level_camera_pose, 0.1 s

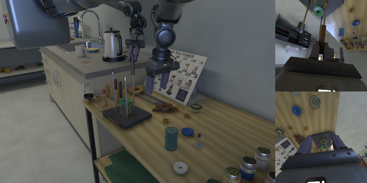R 67 307 784, -11 98 14, -79 0 -62, 64. L -30 247 1029, -15 74 -65, 97 0 -23, 18. Base. Camera 1312, -1 38 93, 100 2 0
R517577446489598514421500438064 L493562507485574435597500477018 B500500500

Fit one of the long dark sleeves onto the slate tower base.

L493563507484574435597500476009
